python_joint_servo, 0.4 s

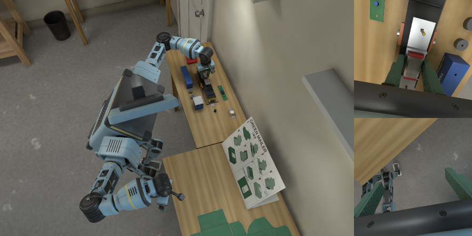R joints 42 113 12 119 121 -98 31, 349 -421 270, 0 0 -100, 0 -100 0, 110. L joints 88 88 -51 112 91 -95 -39, 408 489 98, 1 0 -100, -89 -45 -1, 32. Torso joints 351. Base. Camera 535 -773 1645, -14 50 -86, 98 20 -4
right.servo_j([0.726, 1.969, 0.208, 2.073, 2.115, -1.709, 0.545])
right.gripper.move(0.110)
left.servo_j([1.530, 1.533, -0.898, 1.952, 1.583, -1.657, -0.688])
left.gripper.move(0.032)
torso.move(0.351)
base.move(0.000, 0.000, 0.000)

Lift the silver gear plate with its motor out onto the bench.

right.servo_j([0.724, 1.971, 0.209, 2.073, 2.115, -1.708, 0.545])
left.servo_j([1.633, 1.484, -0.784, 1.903, 1.633, -1.872, -0.689])
left.gripper.move(0.001)
